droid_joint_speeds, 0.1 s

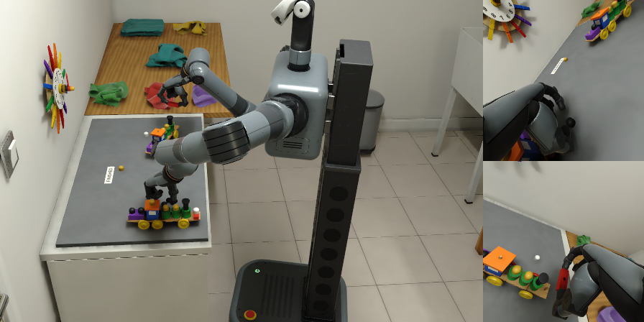R joints 12 14 -12 129 -5 -108 33, 505 -241 139, -1 -1 -100, 95 -32 0, 22, tips 17 20 108, 26 72 109, 6 45 64, -13 42 57. L joints 93 93 -116 129 -130 30 -122, 434 209 39, -1 0 -100, -94 35 1, 17, tips 17 -23 108, 26 -70 110, 6 -44 75, -13 -40 66. Torso joints 613. Base. Camera 28 1480 1073, 10 -83 -55, -99 -14 3

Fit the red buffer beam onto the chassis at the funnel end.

[-0.35, 0.01, -0.06, -0.14, -0.05, 0.51, 0.00, 0.92, 0.000, 0.000, 0.000, 0.000, 0.000, 0.000, 0.000, 0.000, 0.000, 0.000, 0.000, 0.000, 0.00, -0.01, 0.00, -0.01, 0.00, 0.00, 0.00, 0.82, 0.000, 0.000, 0.000, 0.000, 0.000, 0.000, 0.000, 0.000, 0.000, 0.000, 0.000, 0.000, 0.000, 0.000, 0.000, 0.00]
